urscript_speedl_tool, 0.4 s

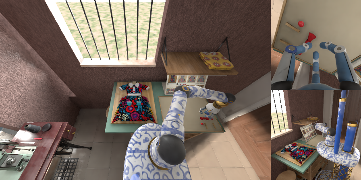R 617 762 334, -1 100 0, -9 0 100, 25, tips 0 -20 146, 18 11 146, -18 10 147. Base. Head 0 52. Camera 829, 0 78 62, 100 0 0

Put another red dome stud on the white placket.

speedl(in_tool([-0.190, -0.066, 0.045, 0.00, 0.01, 0.00]), a=5)
rq_move(210)
set_thumb([0.000, 0.000, 0.000])
set_index([0.000, 0.000, 0.000])
set_middle([0.000, 0.000, 0.000])
set_base([0.000, 0.000, 0.000])
set_head([0.00, 0.00])
